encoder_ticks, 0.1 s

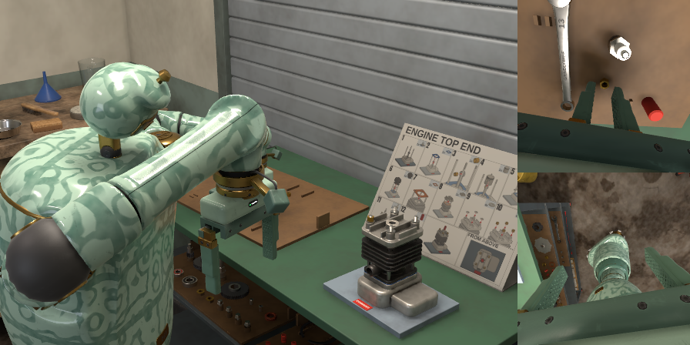R joints 144 49 -99 108 -103 132 -141, 400 -231 346, 0 0 -100, -44 -90 0, 110. L joints 104 127 -103 116 115 -99 68, 197 582 44, 1 -1 -100, 73 -68 1, 24. Torso joints 282. Base. Camera 647 -1036 833, -24 89 -38, 97 25 -3
3691,2608,918,3275,879,3548,440,110,3231,3488,877,3373,3351,921,2819,24,282,0,0,2048

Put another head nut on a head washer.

3687,2609,918,3276,879,3545,442,110,3217,3483,870,3374,3331,951,2960,24,284,0,0,2048
